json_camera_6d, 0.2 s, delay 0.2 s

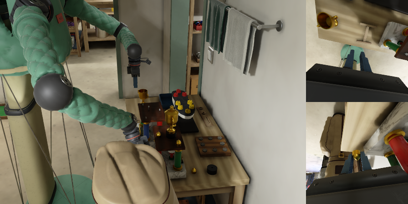R -42 285 1416, 35 94 0, 78 -29 56, 23. L -104 -101 1845, 0 89 46, 14 46 -88, 18. Base. Camera 980, 0 -89 -46
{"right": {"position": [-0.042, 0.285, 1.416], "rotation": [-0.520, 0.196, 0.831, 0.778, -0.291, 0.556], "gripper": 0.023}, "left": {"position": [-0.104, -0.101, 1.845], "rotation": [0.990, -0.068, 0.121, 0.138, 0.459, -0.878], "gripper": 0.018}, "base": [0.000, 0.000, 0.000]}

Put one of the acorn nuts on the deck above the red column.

{"right": {"position": [-0.053, 0.188, 1.434], "rotation": [-0.519, 0.199, 0.831, 0.780, -0.288, 0.556], "gripper": 0.000}, "left": {"position": [-0.104, -0.101, 1.846], "rotation": [0.990, -0.068, 0.121, 0.138, 0.458, -0.878], "gripper": 0.018}, "base": [0.000, 0.000, 0.000]}
